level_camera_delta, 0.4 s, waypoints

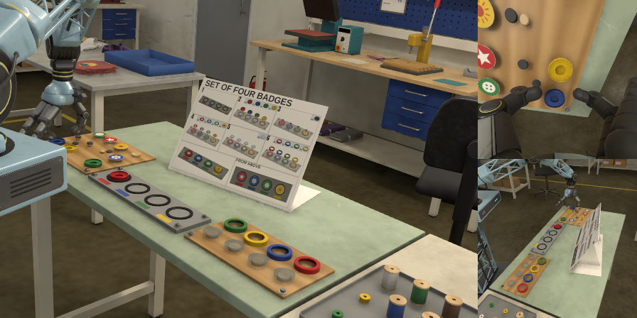R -499 572 1661, 0 100 -1, -62 -1 -78, 54, tips 0 -39 162, 30 125 157, 0 38 165, -30 125 157. Camera 615, 3 34 94, 100 -9 0

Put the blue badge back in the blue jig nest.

R470509531500475500499t500500500i500500500m500500500r500500500
